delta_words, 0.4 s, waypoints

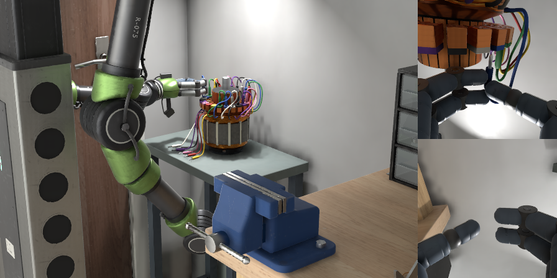R 192 673 1459, 77 0 64, -64 -1 77, 14, tips 0 -16 130, 12 15 131, -12 15 131. L -13 484 1944, 95 -1 32, -32 1 95, 0, tips 0 7 129, 12 -8 131, -12 -4 130. Base. Camera 672, 0 32 95, 100 1 0

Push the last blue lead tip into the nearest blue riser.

R right 0t500500500i500500500m500501500 L right 2 down 2 tipright 1t500483486i500516490m500513491 B500500500
